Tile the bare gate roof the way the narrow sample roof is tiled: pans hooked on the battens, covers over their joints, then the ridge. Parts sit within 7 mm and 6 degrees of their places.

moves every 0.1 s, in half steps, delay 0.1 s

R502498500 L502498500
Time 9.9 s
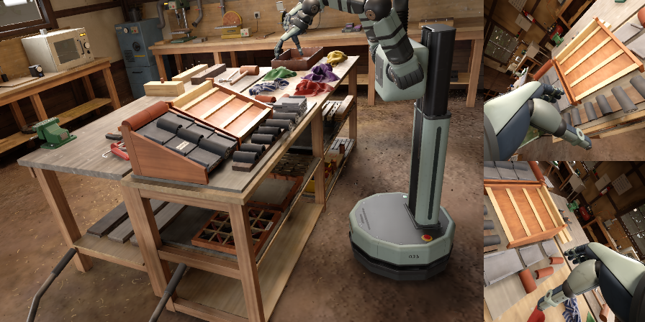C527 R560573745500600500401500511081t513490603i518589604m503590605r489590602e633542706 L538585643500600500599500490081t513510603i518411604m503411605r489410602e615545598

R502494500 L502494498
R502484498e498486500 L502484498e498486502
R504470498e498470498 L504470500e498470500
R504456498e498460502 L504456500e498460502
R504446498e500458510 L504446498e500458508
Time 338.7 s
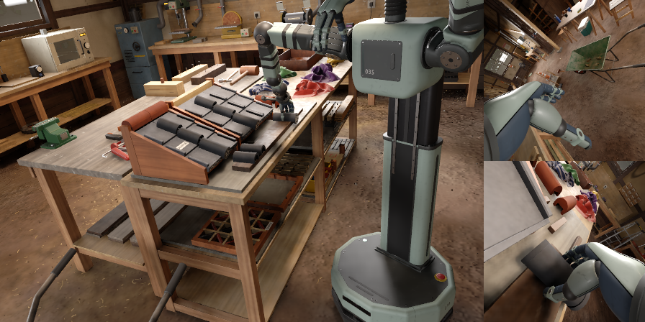C527 R533669691496600503544500590057t513505605i518574606m503574605r489575602e516559637 L544545465500600500578499563081t513510603i518411604m503411605r489410602e629506488

Ri500496500m500495500r500495500
Rt500504500i500496500m500495500r500495500
Rt500504500i500495500m500495500r500495500
Rt500499500m500499500r500495500
Rt500501500i500500499r500499500
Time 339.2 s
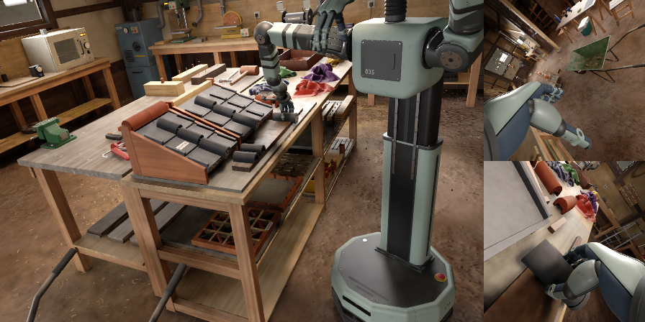C527 R533669691496600503544500590048t513509605i518569606m504568606r489568602e516559637 L544545465500600500578499563081t513510603i518411604m503411605r489410602e629506488

Rt500517498i500493499m500496499r500498499
Rt502534492i500484497m500490497r500496499
Rt503543485i499477495m500487496r501494499
Rt503541486
Rt503542485i499475494m500485496
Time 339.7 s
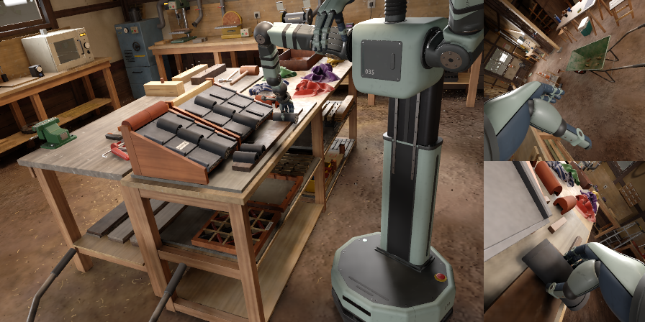C527 R533669691496600503544500590044t514511604i517568605m503568605r489567602e516559637 L544545465500600500578499563081t513510603i518411604m503411605r489410602e629506488

hold
hold
R502498498r500494499
hold
R502492500
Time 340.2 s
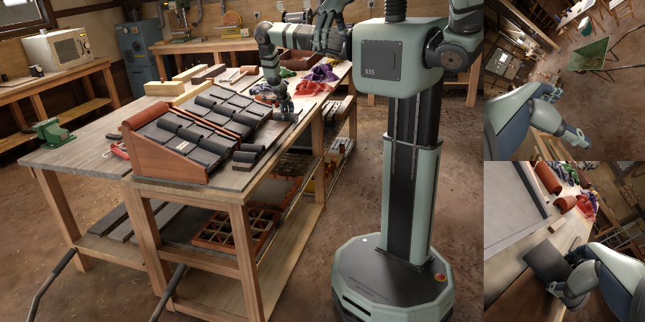C527 R533669691496600502544500590043t514512605i517568605m502567605r489567602e516559637 L544545465500600500578499563081t513510603i518411604m503411605r489410602e629506488

R502484500
R502470500502500502500
R502456498504502506500
R494442492506504510500
R482430483508504514500t501542484r501494499
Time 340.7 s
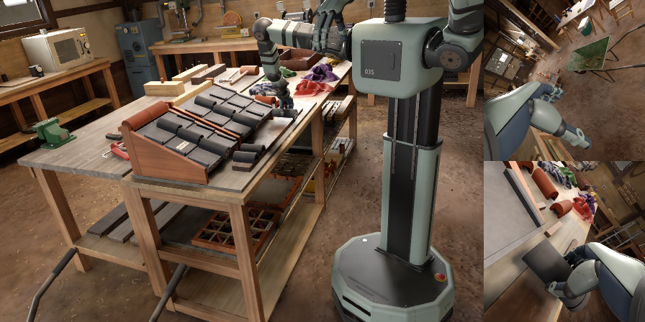C527 R532662691493600504545500589043t514511605i517567605m502567605r489566602e515555634 L544545465500600500578499563081t513510603i518411604m503411605r489410602e629506488

R463430477510504516500
R443438472510502516500
R427454474508500516500
R415470480508498516500
R412484487508498514500
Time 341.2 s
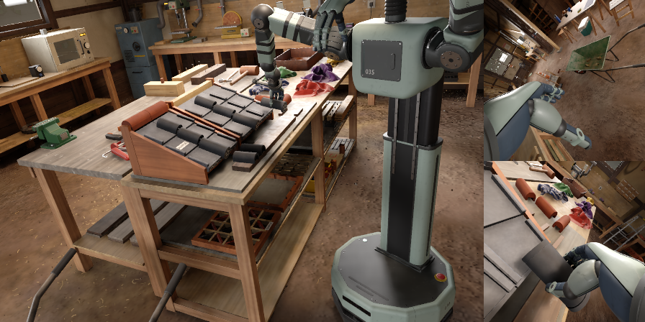C527 R517647684478597512547500588043t513511605i517567605m502567605r489566602e515542621 L544545465500600501578499563081t513510603i518411604m503411605r489410602e629506488

R418494496506496512500
R438500500504496508500
R462502503502498504500
R482500501500498504500
R496498502500498502500
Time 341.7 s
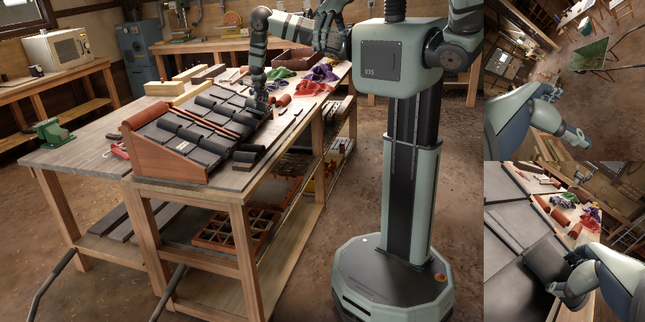C527 R499647684470594515545500589043t513511605i517567605m502567605r489566602e513543617 L543545465500600500578499563081t513510603i518411604m503411605r489410602e629506488

R502496500
hold
hold
R500502500504496502500t500542484i501475494m502485496
R498508502506494502500
R498518504504494502500
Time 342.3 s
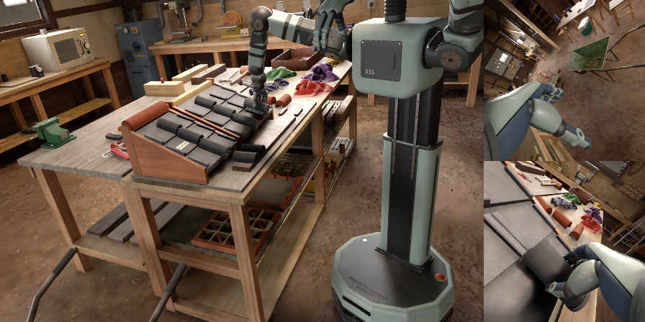C527 R499647684469594515543499590043t513511605i517567605m503567605r489566602e513544617 L544545465500600500578499563081t513510603i518411604m503411605r489410602e629506488

R496522504504496502500
R498522504t504542484i499477494r500494499
R498516504
R502514502
R502516504t506543484i498478495m500486497r500494500
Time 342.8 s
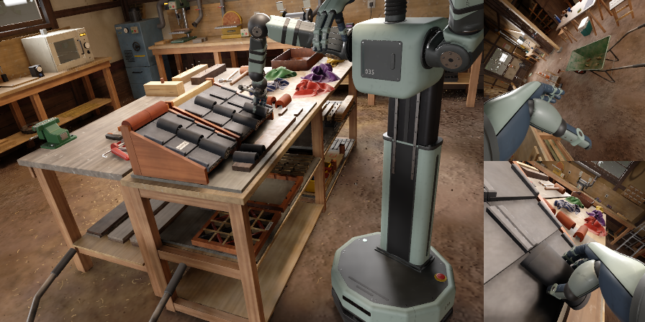C527 R497652685468593517540497591043t510510604i519566605m504567605r490567602e511549619 L544545465500600501578499563081t513510603i518411604m503411605r489410602e629506488

R502510504
R504502500
hold
hold
hold
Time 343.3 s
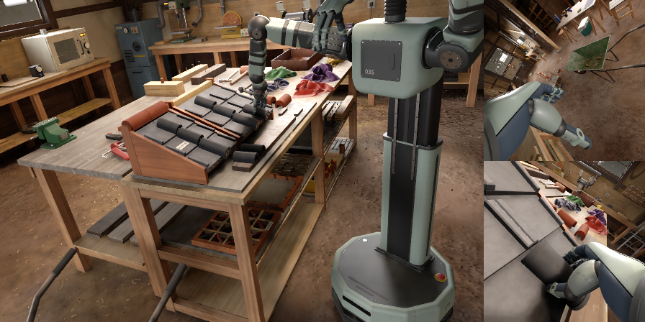C527 R497655685468593517540497591043t512511604i517567605m504567606r489567602e511551620 L544545465500600500578499563081t513510603i518411604m503411605r489410602e629506488

hold
R502500500t503533491i500482496m500489497r500495499
Rt501512498i500494499m500496499r500498500
Rt499500500i500501500m500501500r500501500
Rt499499500
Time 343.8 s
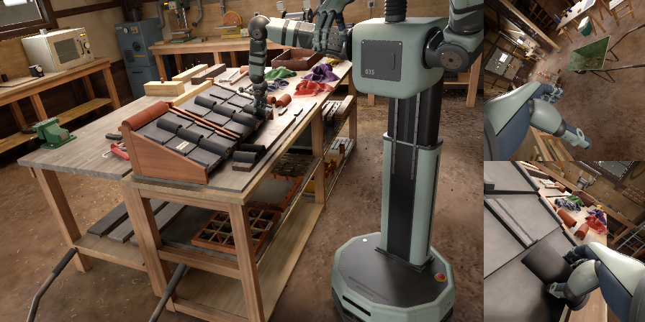C527 R498655685468593517540497591044t512510604i518567605m504567606r489567602e511551620 L544545465500600500578499563081t513510603i518411604m503411605r489410602e629506488

Ri500501500m500501500r500501500
Rt500501500m500501500r500502500
Rt500498500i500503500m500503500r500503500
Rt500494499i500507500m500507500r500506500
Rt501491500i500510500m500509500r500509500
Rt501493500i500509500m500508500r500509500
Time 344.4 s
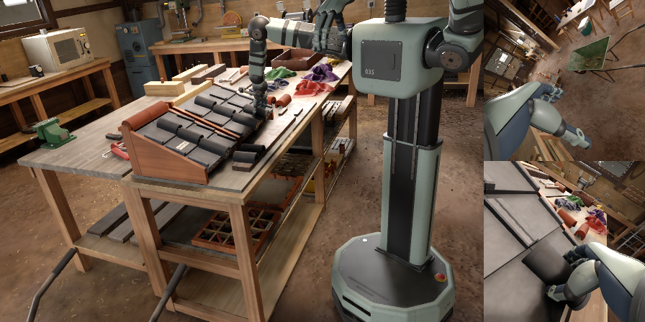C527 R497655685468593517540497591053t512506604i518572605m504572606r489571602e511551620 L544545465500600500578499563081t513510603i518411604m503411605r489410602e629506488

Rt501497501i500504500
Ri500500499m500501499r500501500
Rt500501500i500498500m500498499
Ri500498500r501498500
hold
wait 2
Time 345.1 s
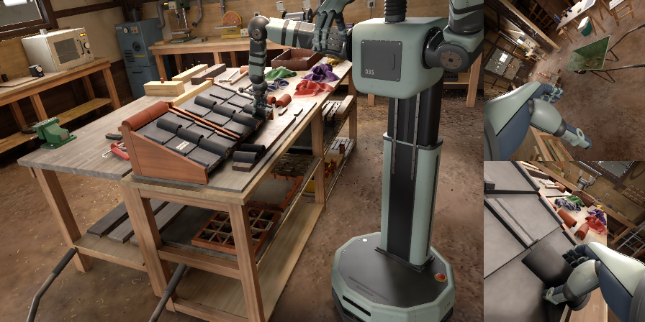C527 R497655685468593517540497591064t513501604i518577605m504577605r490578602e511551620 L544545465500600500578499563081t513510603i518411604m503411605r489410602e629506488

R504486498
R504470498i500501500m500501500r500501500
R502456494498502500500
R502448484496504500500
R499446462494506500500
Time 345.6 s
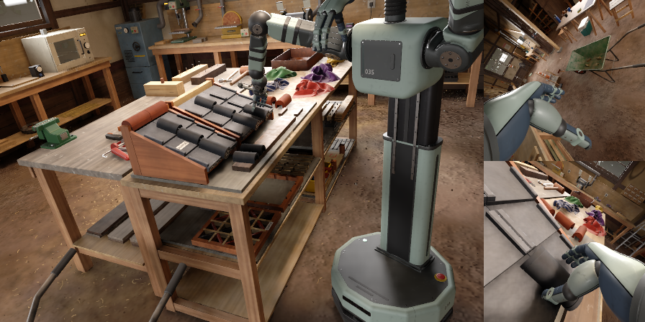C527 R497648684468593517541498591064t513501604i518578605m504578605r490579602e512546618 L544545465500600500578499563081t513510603i518411604m503411605r489410602e629506488

R498452438492508498500
R496466416492508496500
R493480400492508496500
R491492392494506494500
R491502390494504492500
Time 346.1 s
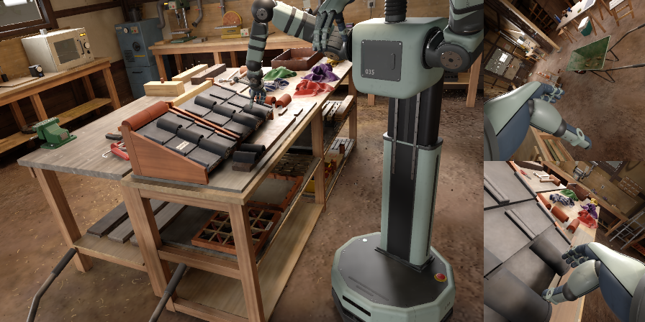C527 R496639664471595512548503588064t513501604i518578605m504578605r490579602e516534607 L544545465500600500578499563081t513510603i518411604m503411605r489410602e629506488

R491512392494504492500
R491520396494502490500
R489526396494500490500
R487532396494500488500
R487536398494498486500
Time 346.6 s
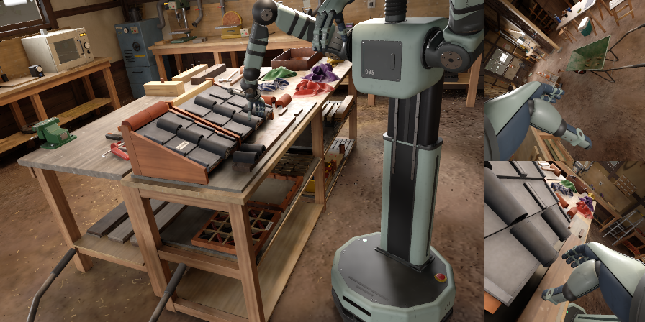C527 R493645634480598508550503587064t513501604i518578605m504578605r490579602e516534592 L544545465500600500578499563081t513510603i518411604m503411605r489410602e629506488

R487540402494496486500
R489542410494494486500
R490540422496492486500
R494530444496494488500
R495518468498496492500
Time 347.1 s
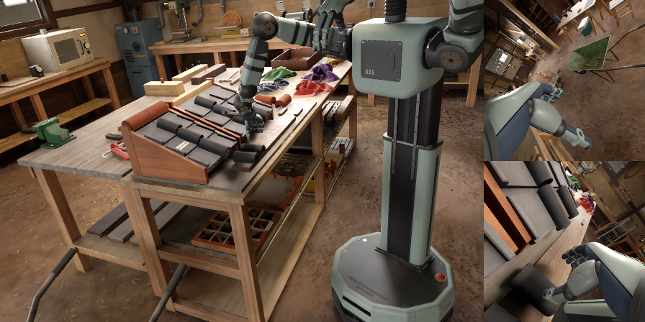C527 R490656610493600504546499589064t513501604i518578605m504578605r490579602e514545579 L544545465500600500578499563081t513510603i518411604m503411605r489410602e630506488

R498508486
hold
hold
hold
R500508500498500500500
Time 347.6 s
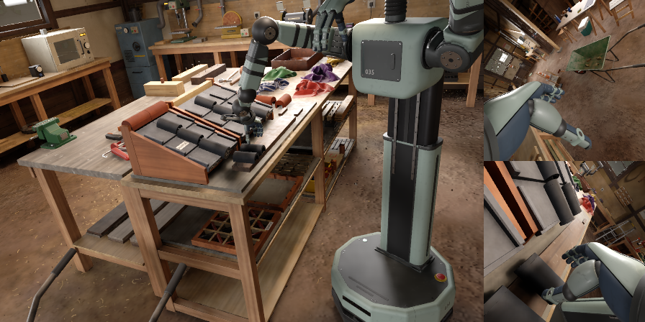C527 R489657607496600504545499589064t513501604i518578605m504578605r490579602e513548576 L544545465500600500578500563081t513510603i518411604m503411605r489410602e630506488

R498518500
R496530500498500502500
R498538500498500502500
R500538502
R502530502
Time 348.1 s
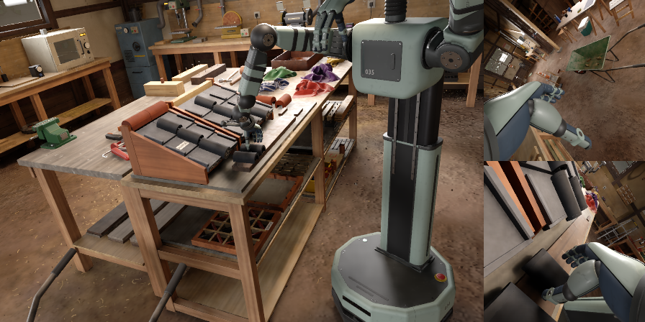C527 R488665607496600502545500589064t513501604i518578605m504578605r490579602e512553577 L544545465500600501578499563081t513510603i518411604m503411605r489410602e630506488

R502520500
R504512498
hold
R502500500
Rt500502500i500498500m500498500r500499500
Rt500506500i500495500m500495500r500495500
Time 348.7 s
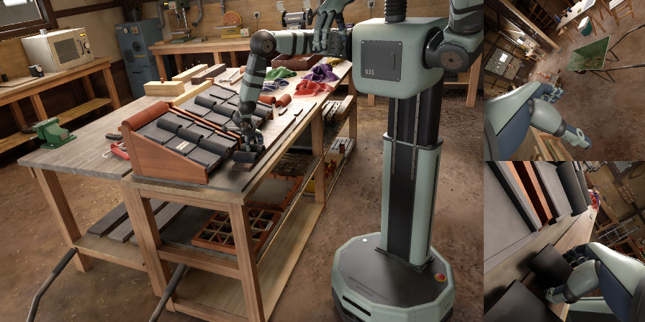C527 R488669607495600502545500589064t513501604i518578605m504578605r490579602e510558577 L544545465500600500578499563081t513510603i518411604m503411605r489410602e630506488

Ri500495500
Rt500505500i500495500m500495500r500495500
Rt500505500i500495500m500495500r500495500
Rt500505500i500495500m500495500r500495500
Rt500505500i500495500m500495500r500495500
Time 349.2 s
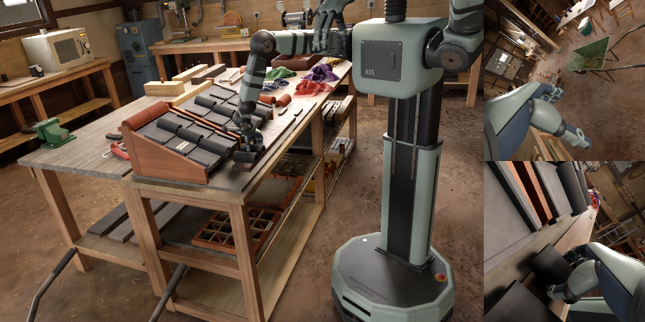C527 R488669607495600502545500589050t513508604i518571605m504571605r490572602e510558577 L544545465500600500578499563081t513510603i518411604m503411605r489410602e630506488

Rt499500500i500495500m500495500r500495500
Rt500508500m500499500r500495500
Rt501525495i500488498m500495499
Rt503541487i500480496m500491498r500495499
Rt504542485i499478495m500489498r500494499
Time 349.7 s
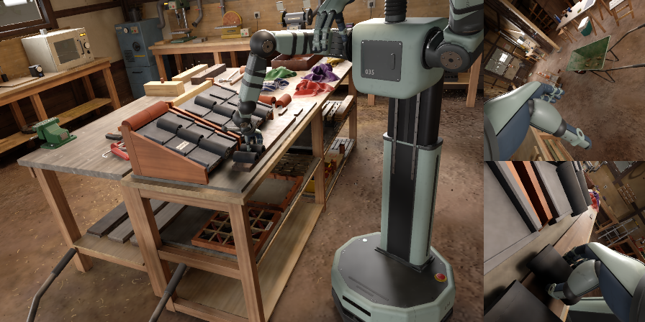C527 R488669607495600502545500589045t513511604i518568605m504568605r490567602e510558577 L544545465500600500578499563081t513510603i518411604m503411605r489410602e630506488

Rt504542484i499475494m500486497
hold
hold
Rt502542484
hold
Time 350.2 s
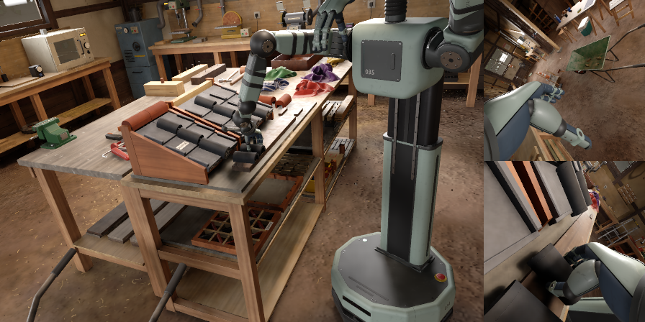C527 R488669607495600502545500589043t514512605i517568605m503568605r489567602e510558577 L544545465500600500578499563081t513510603i518411604m503411605r489410602e630506488

R502496500
R502488500
R504476502
R512464502500502502500
R522456505502504502500
R536448517502506504500
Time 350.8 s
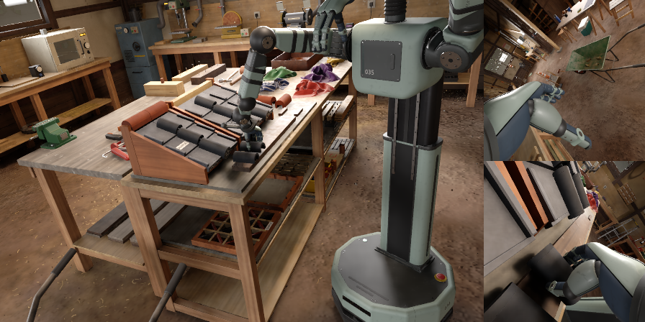C527 R489665608495600502545501589043t514512605i517568605m503568605r489567602e511554577 L543545465500600500578499563081t513510603i518411604m503411605r489410602e630506488

R545440535504508504500e516440514
R542436559504508506500t500542484r501493499e517440525
R532438579504506506500
R517446593504506506500
R501454598504504506500
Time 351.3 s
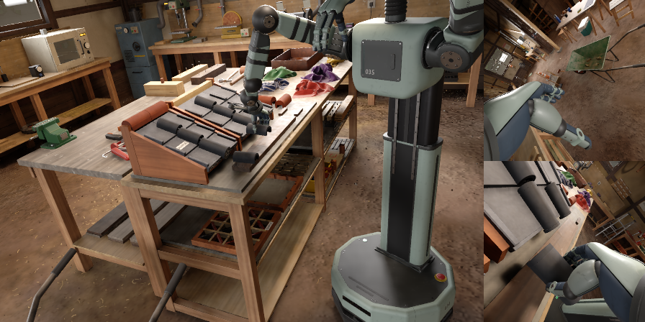C527 R497650620491599505550500586043t513512605i517568605m503568605r490567602e515538584 L544545465500600501578499563081t513510603i518411604m503411605r489410602e630506488

R489460602504502506500
R483464602504502508500
R479468601504502508500
R475470601504500508500
R469474601506498508500
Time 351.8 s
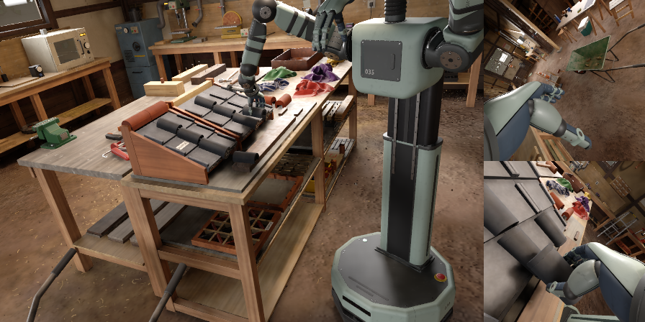C527 R494640647485598508553501585043t513512605i517568605m503568605r490567602e516533598 L544545465500600500578499563081t513510603i518411604m503411605r489410602e629506488

R465478601506496508500
R463482601506496508500
R461484601506496510500
R461488599506494510500
R459492595506492510500
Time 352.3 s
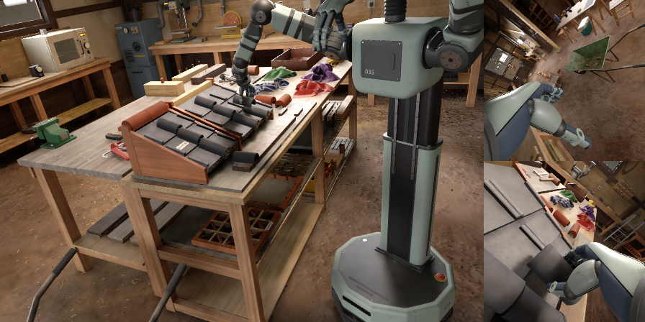C527 R484635675477597512550501586043t513512605i517568605m503568605r490567602e515537611 L544545465500600500578499563081t513510603i518411604m503411605r489410602e630506488

R464496583506494508500
R470500567504494508500
R481506541504494506500
R491508522504496504500
R498504508
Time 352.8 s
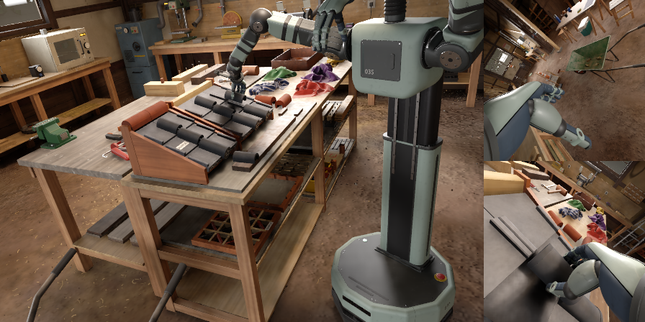C527 R474635695470595514545501589043t513512605i517568605m503568605r490567602e513545622 L544545466500600500578499563081t513510603i518411604m503411605r489410602e630506488

hold
R504496498500500502500
hold
hold
R506502500502498500500
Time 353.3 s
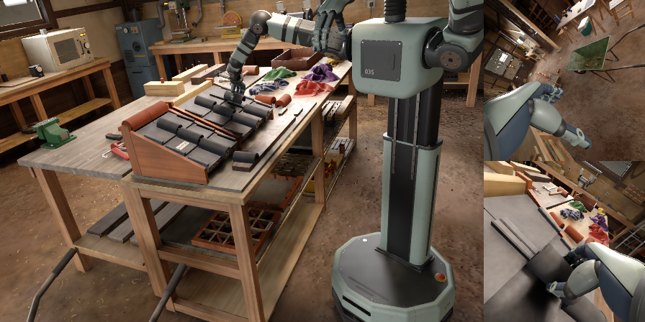C527 R473636696469594515544501590043t512512605i517568605m503568605r490567602e513547623 L544545465500600501578499563081t513510603i518411604m503411605r489410602e630506488

R508510500504496500500
R504516502
R500520504
R498518506502500500500
R500516504
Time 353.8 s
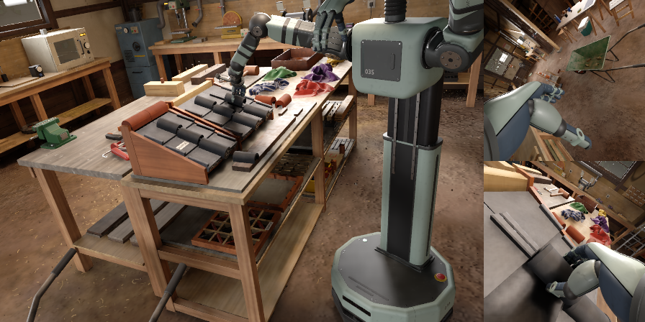C527 R473640696469594516543499591043t512512605i517568605m503568605r490567602e512550623 L544545465500600500578499563081t513510603i518411604m503411605r489410602e630506488

R504510502
R504506498
R506502498
R506500498
hold
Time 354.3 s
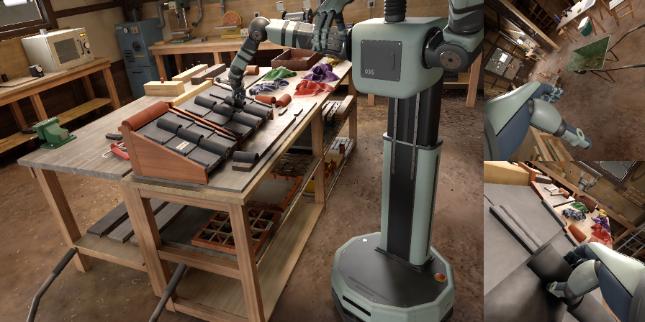C527 R473643697469594516542498591043t512512605i517568605m503568605r490567602e511553624 L544545465500600500578499563081t513510603i518411604m503411605r489410602e630506488

hold
hold
Rt500523495i501487498m500493498r500497500
Rt500499500i500499500m500499500r500499500
Ri500501500m500501500r500501500
hold
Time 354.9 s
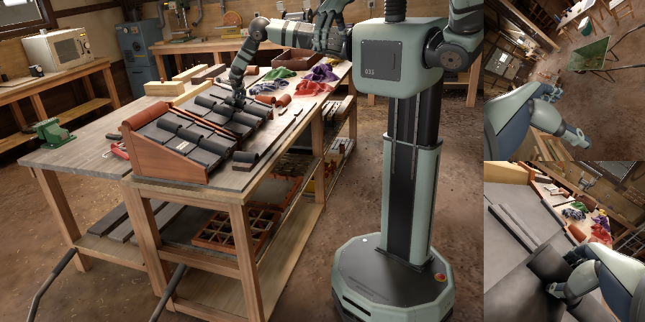C527 R473644697469594516542498591046t512510605i517568605m503568605r490568602e511553624 L544545465500600500578499563081t513510603i518411604m503411605r489410602e630506488

Rt500501500i500501500m500501500r500502500
Rt500501500i500501500m500501500
Rt500497499i500505500m500505500r500505500
Rt501492499i500509500m500509500r500508500
Rt501490499i500511500m500511500r500510500
Rt500494500i500506500m500507500
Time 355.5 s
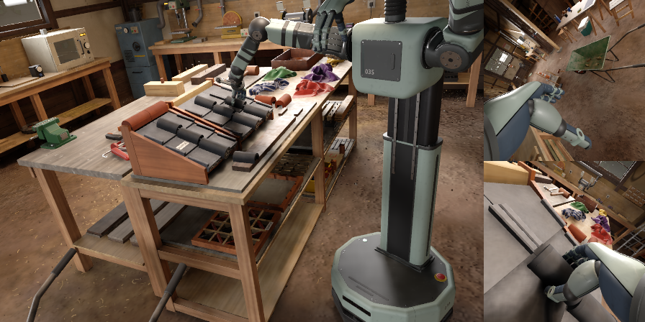C527 R473644697469594516542498591059t513504604i517576605m503576605r490575603e511553624 L544545465500600500578499563081t513510603i518411604m503411605r489410602e630506488

Rm500502500r500502500
Rt500501501i500498500m500499500
Rm500497500r500498500
Ri501497500
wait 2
R504486498
R504474498t500499500i500501500m500501500r500501500
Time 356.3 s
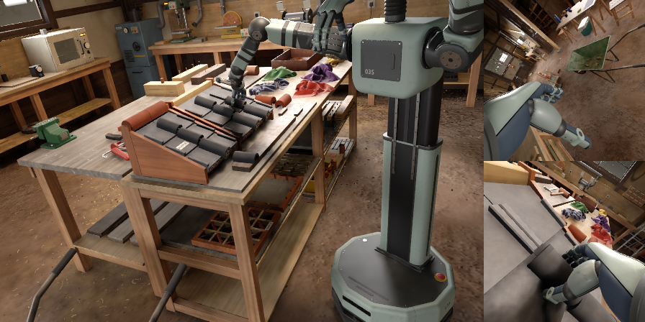C527 R473644697469594516542498591063t513501605i518577605m503578605r490578603e511553624 L544545465500600500578499563081t513510603i518411604m503411605r489410602e630506488

R504460494502498498500
R506452488504494494500e501472472
R509456470504492492500e499468456
R513466448506492490500
R518478422506492488500
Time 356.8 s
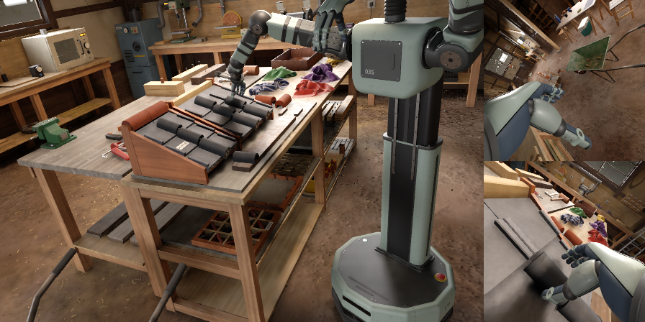C527 R474634694472594517539495592065t513501605i518578605m503578605r490579603e512545618 L544545465500600500578499563081t513510603i518411604m503411605r489410602e630506488

R521488407506490486500
R521498397504490486500
R521506395502492486500
R519512397502496486500
R517518396500496488500
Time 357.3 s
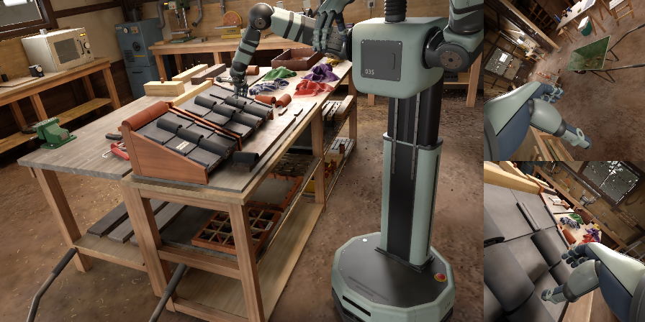C527 R479632669481596520530486594065t513501605i518578605m503578605r490579603e513539599 L544545465500600501578499563081t513510603i518411604m503411605r489410602e630506488

R513522398498498490500
R513522398498500492500
R513524398496500494500
R509526398496502494500
R507528398494504494500
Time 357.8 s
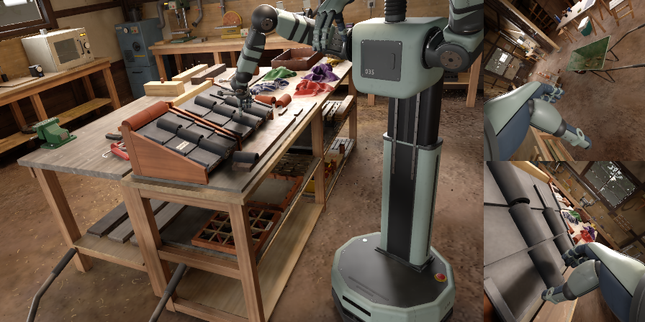C527 R482638641489598519527485595065t513501605i518578605m503578605r490579603e515539583 L544545465500600500578499563081t513510603i518411604m503411605r489410602e630506488

R505530398492504496500
R505532402492506496500
R501534402492510498500
R499536402490512498500
R497536404488512500500
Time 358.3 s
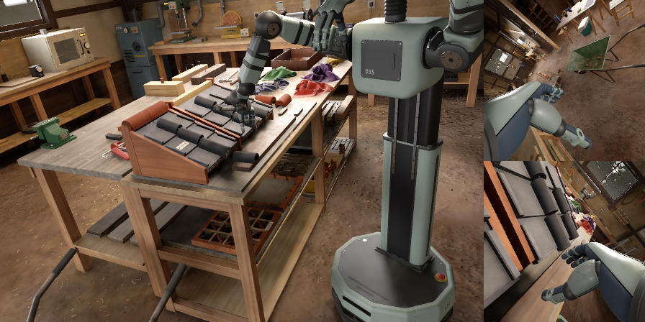C527 R483647614494599514532489594065t513501605i518578605m503578605r490579603e516544573 L544545465500600500578499563081t513510603i518411604m503411605r489410602e630506488

R497534412488512500500
R494530424488514500500
R496522446490512500500
R497512470494508502500
R500504486496504502500
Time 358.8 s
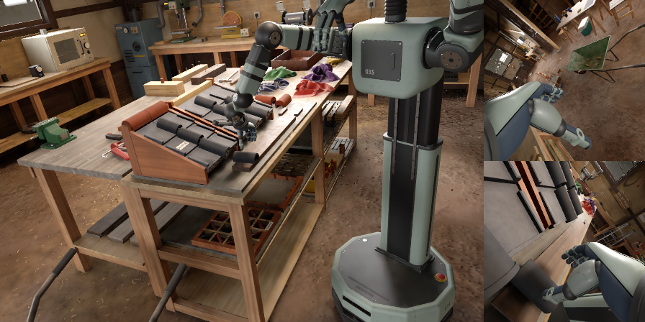C527 R482656592496600504543498590065t513501605i518578605m503578605r490579603e515552569 L544545465500600501578499563081t513510603i518411604m503411605r489410602e630506488

R502500496
hold
hold
R498510502
R494522502
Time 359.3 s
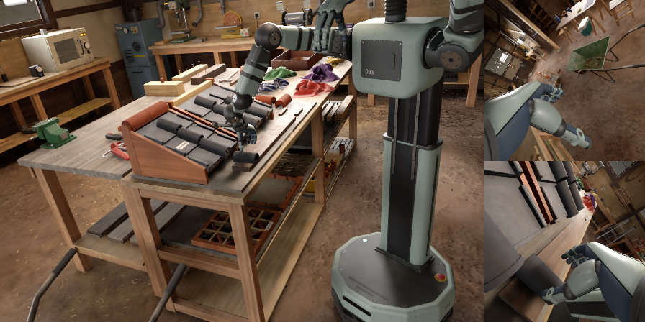C527 R482657590495600503545500590065t513501605i518578605m503578605r490579603e515552569 L544545465500600500578500563081t513510603i518411604m503411605r489410602e630506488

R496534500
R498540500
R500538500
R502532500
R502522500
